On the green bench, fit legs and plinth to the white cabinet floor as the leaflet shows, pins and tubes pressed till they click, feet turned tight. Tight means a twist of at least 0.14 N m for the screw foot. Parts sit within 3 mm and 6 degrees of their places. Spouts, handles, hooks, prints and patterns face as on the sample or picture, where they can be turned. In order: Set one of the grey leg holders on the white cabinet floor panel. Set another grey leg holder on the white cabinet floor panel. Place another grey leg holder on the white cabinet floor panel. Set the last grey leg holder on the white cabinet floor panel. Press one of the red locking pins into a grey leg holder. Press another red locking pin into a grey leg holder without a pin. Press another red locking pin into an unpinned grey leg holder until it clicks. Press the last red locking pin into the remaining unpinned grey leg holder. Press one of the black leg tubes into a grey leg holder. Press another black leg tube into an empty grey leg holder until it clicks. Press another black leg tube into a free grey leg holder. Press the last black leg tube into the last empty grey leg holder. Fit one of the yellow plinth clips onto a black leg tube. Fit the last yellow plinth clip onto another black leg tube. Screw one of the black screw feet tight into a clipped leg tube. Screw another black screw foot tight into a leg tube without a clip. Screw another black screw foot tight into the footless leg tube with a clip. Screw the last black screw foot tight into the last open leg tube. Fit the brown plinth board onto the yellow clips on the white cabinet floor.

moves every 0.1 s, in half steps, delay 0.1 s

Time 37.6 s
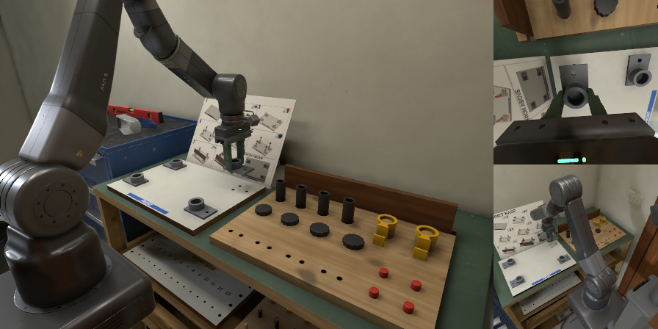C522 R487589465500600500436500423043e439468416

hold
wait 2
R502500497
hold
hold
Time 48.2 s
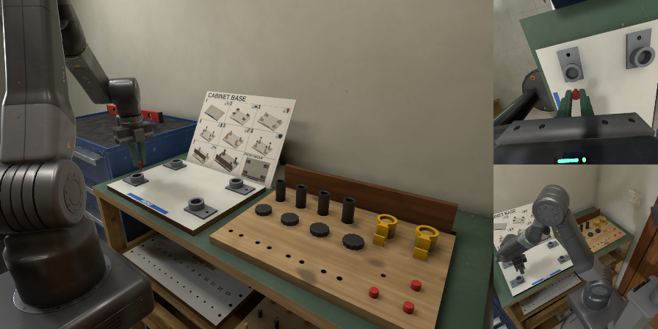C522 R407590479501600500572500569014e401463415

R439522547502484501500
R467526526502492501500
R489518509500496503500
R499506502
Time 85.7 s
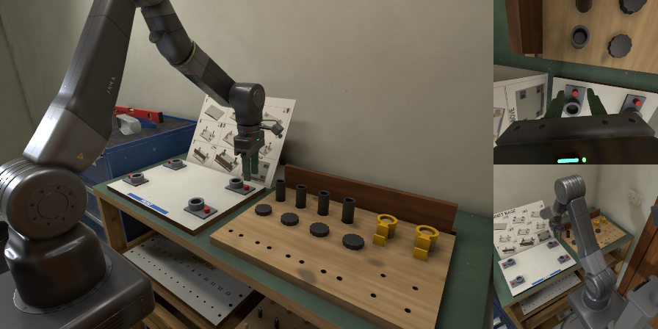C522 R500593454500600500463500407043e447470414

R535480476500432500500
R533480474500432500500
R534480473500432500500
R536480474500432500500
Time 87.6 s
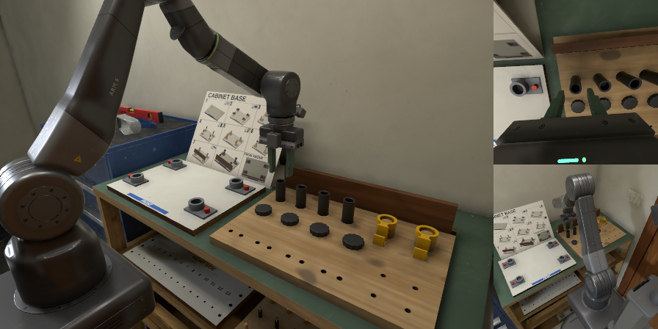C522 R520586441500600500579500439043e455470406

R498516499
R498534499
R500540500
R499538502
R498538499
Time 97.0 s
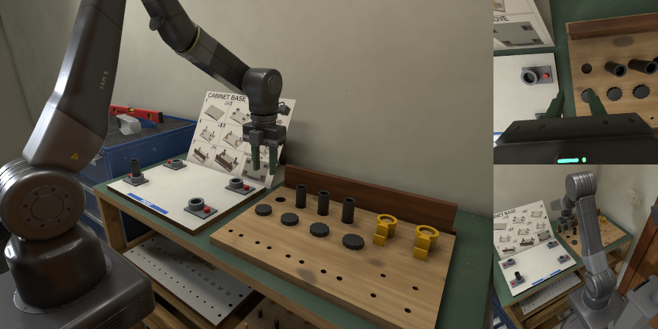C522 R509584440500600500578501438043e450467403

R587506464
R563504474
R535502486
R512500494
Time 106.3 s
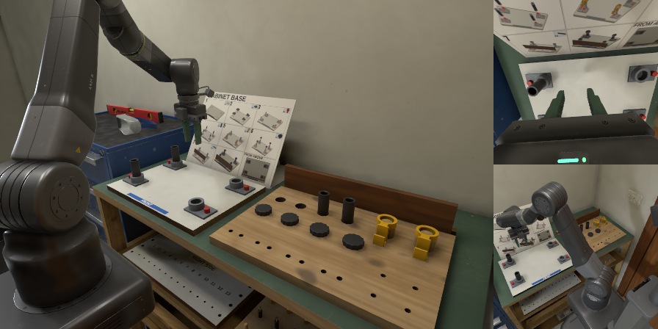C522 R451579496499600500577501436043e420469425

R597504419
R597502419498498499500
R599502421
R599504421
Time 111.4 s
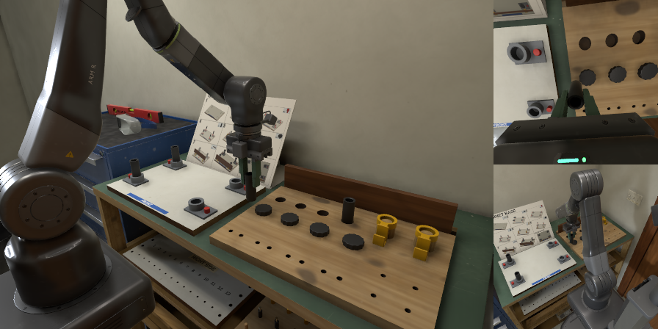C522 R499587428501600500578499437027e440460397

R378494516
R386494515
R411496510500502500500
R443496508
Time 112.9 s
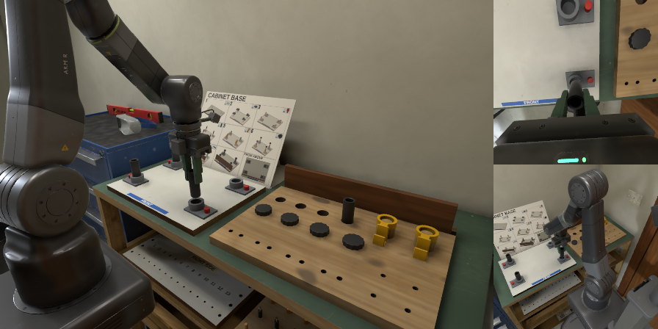C522 R461586433500600500576500436027e421454391

R500508500
R498516499
R498520499
R497518500
R498524499
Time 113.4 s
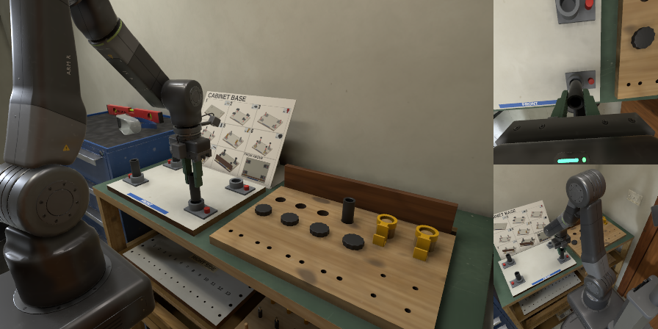C522 R461589433500600500576500436027e423455394

R500530500
R500528500
R500522497
R500522497
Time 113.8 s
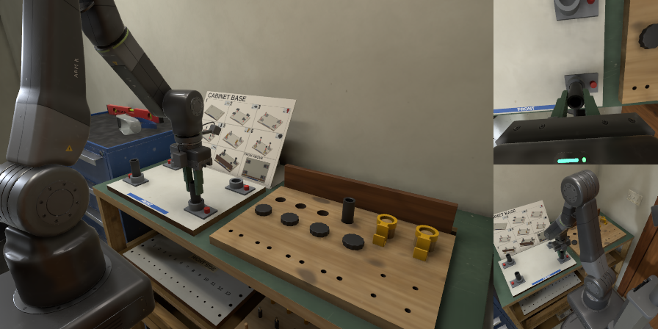C522 R461594433500600500576500436027e425457399

R498528499500500500500
R498530499
hold
hold
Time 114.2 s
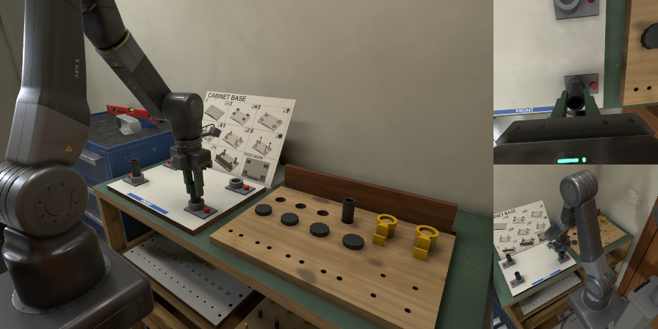C522 R461596433501600501577500436028e426458400

hold
R498508499
R498496499
R498494499
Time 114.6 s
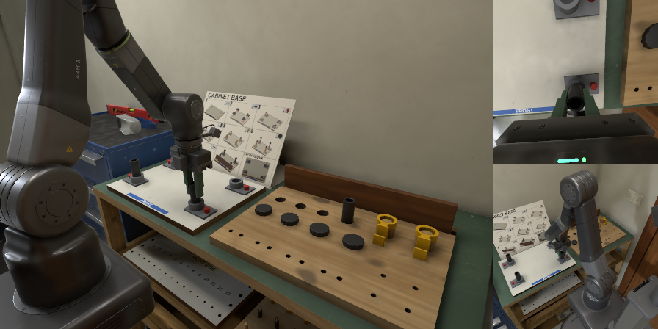C522 R461596433501600501577500436027e426458400

hold
hold
R498494499499500502516
hold
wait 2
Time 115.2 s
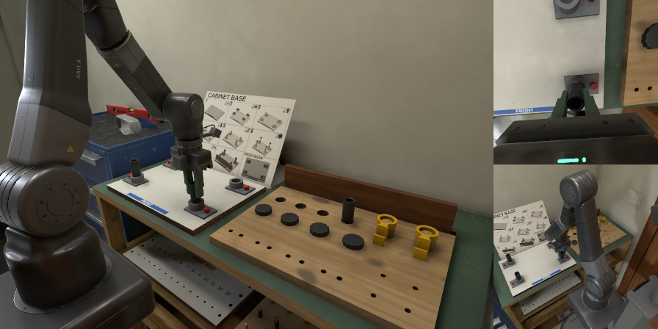C522 R461596433500600500577500436027e426458400

hold
hold
R500490497
R500472497
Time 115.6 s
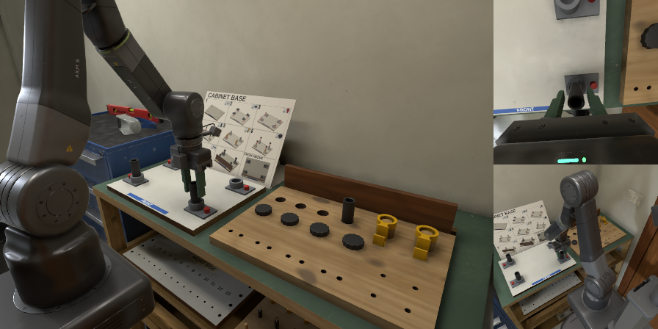C522 R461595433500600500577500436043e426457399

R504448498
R512426497
R540428489
R578450480
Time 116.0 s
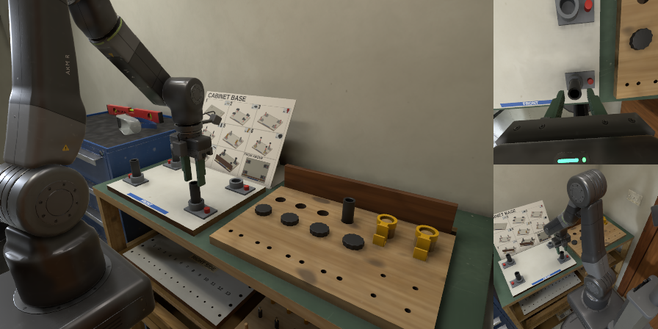C522 R462584433500600500577500436043e422454390

R608478476500498500500
R619500475
R620510473
R620514473
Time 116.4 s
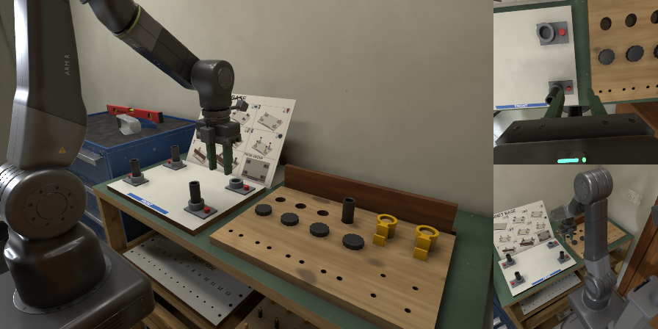C522 R483578428499600500577501436043e429455389

R619514472
R619514472500498497500
R619514472
R619514472498498499500
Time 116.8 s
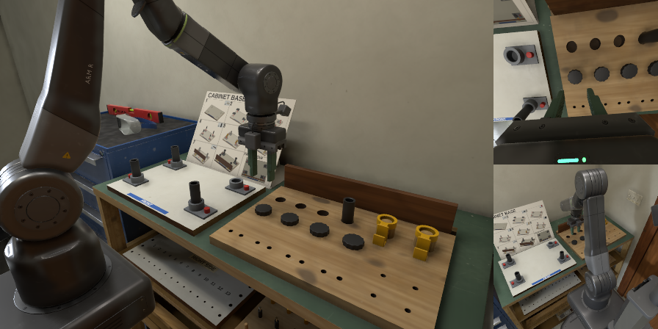C522 R506580423499600500577501437043e446461393

R617512473
R617512473
R615512474
R612512474501498498500
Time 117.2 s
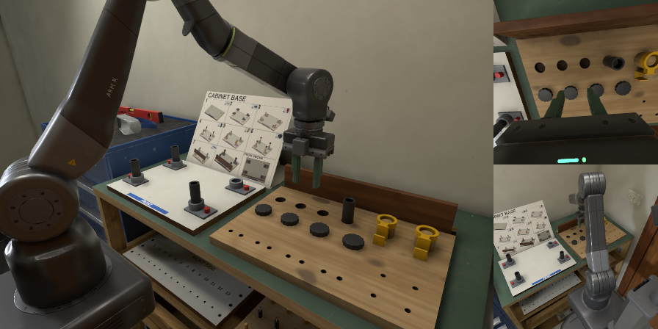C522 R536583416499600500578501438043e464471395

R592510478
R565506485
R536502491
R512498497
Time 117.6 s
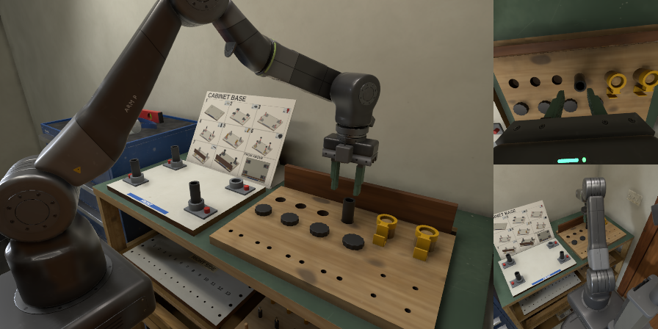C522 R557586411499600500579501438043e478481395

R500498500
hold
hold
hold
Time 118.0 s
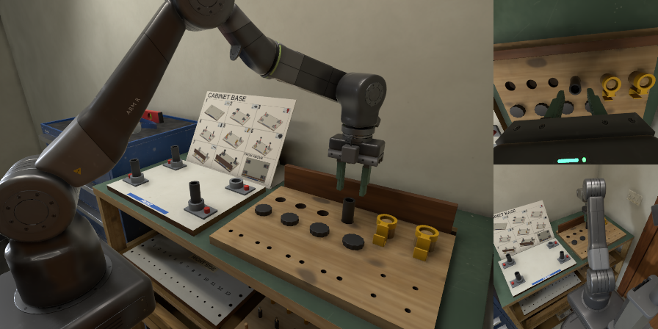C522 R559586411500600500579500438043e479483395

hold
R494496501
hold
hold
hold
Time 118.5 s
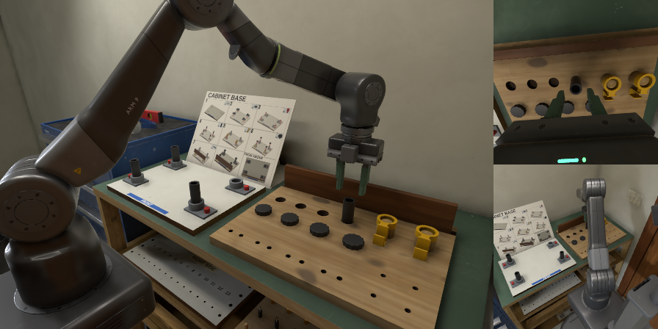C522 R558586411500600500579500438043e479482395

R496516499
R496532499
R497540498
R498540499
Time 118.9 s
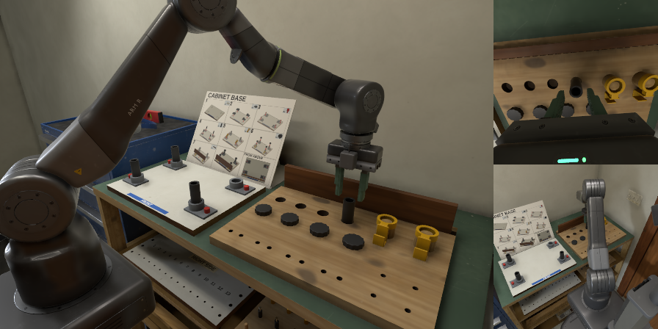C522 R558590411500600500579500438043e480484395

R497538500
R497532500500500500460
R497518500500500500460
R498504499498500499460
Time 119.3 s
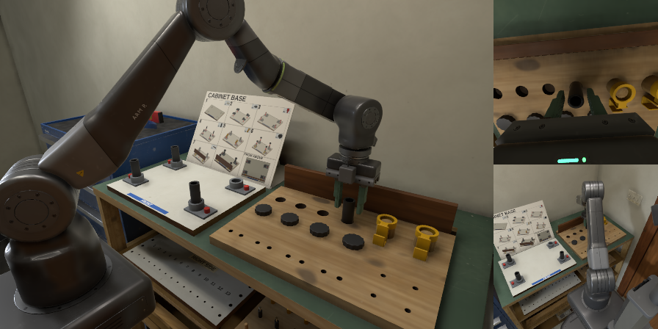C522 R558599411499600500579501438043e483487397

hold
R496498499501500498467
hold
R497494500500500500500
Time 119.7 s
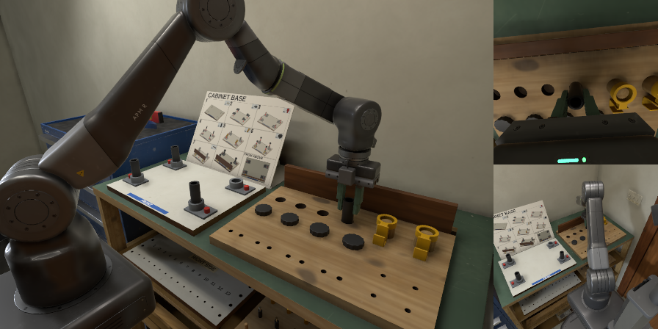C522 R558599411500600500579500438027e483487397

R497476500
R491456506
R460450528
R427456554
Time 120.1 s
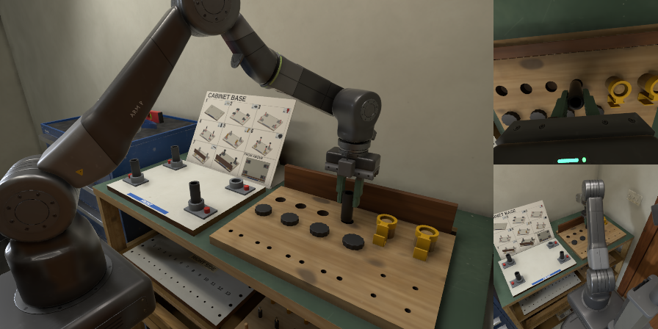C522 R557593412500600500579500438027e481485396

R406470570500502500500
R396484576
R394492576
R394494576
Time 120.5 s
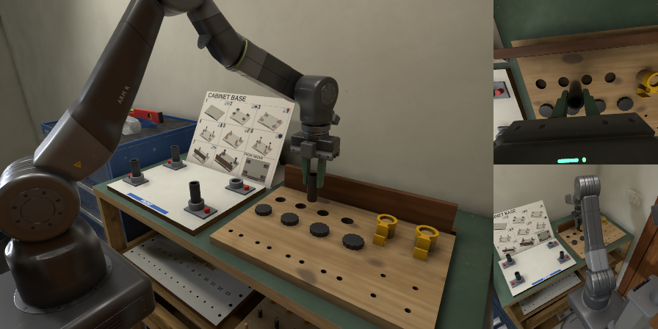C522 R536588428500600500578500438027e467475401

R394494576500502500500
R395492578
R395492578502502501500
R396494576
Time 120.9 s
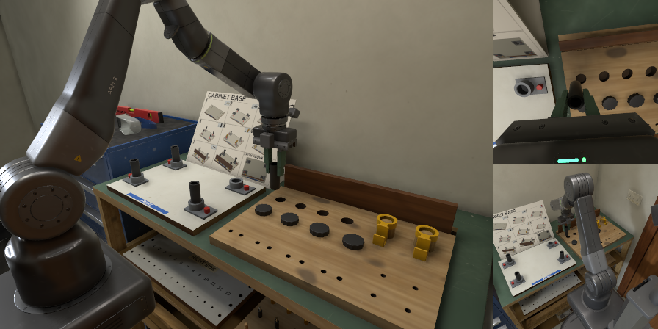C522 R513587445501600500577499437027e453470407

R398494574
R403494571
R424494554502502501500
R451496534
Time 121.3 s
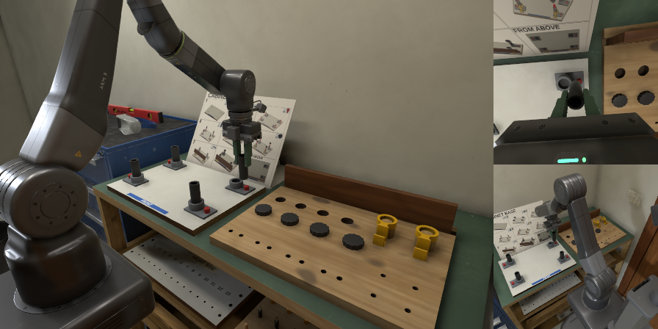C522 R494586459501600500577499436027e441467412

R477498515
hold
hold
R501498498
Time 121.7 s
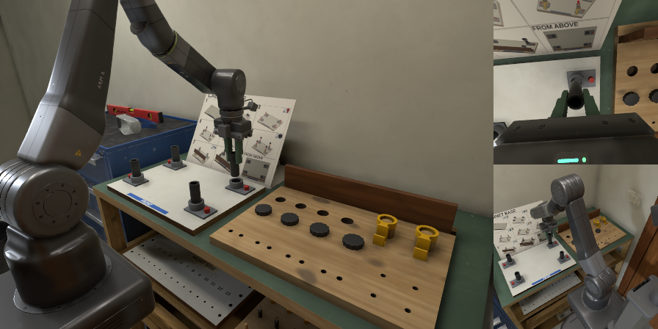C522 R487585464500600500577500436027e438467414

R501500498
R501508498
R500516497
R500518497
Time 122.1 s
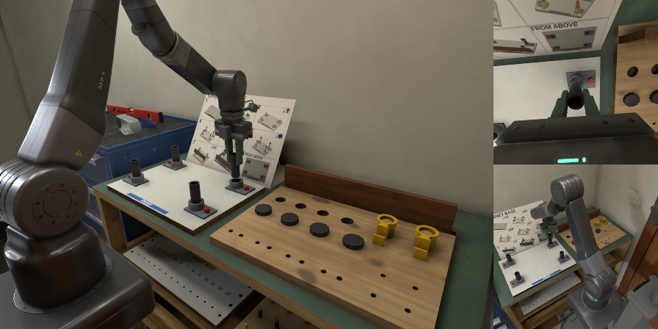C522 R487586464500600500577500436027e438467414

R500518497
R500524497
R500530497
R498528499
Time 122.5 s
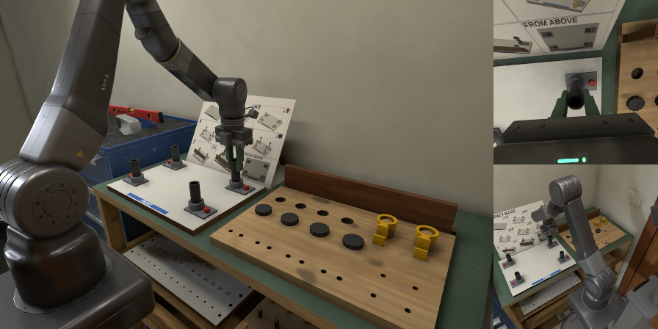C522 R487591464500600500577500436027e439469416

R500522500
R498522499
R498530499
hold
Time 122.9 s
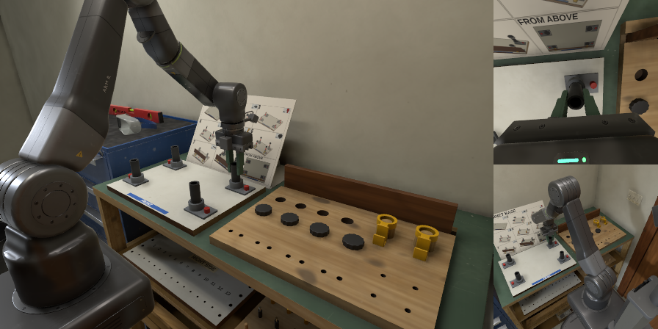C522 R487594464500600501577500436027e441470418

hold
R498526496
hold
R498524496
R498510496
R498498496
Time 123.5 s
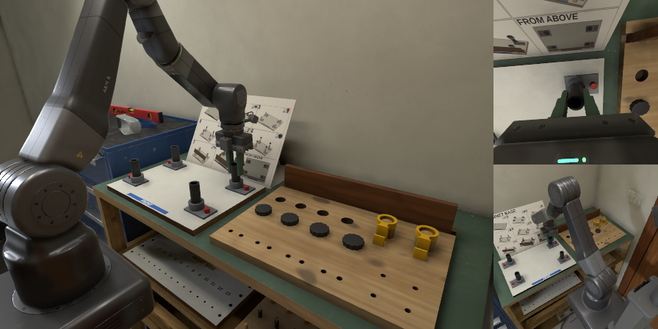C522 R488595464501600501577500436027e441471419

R498494496
hold
hold
R498494496497500500516
hold
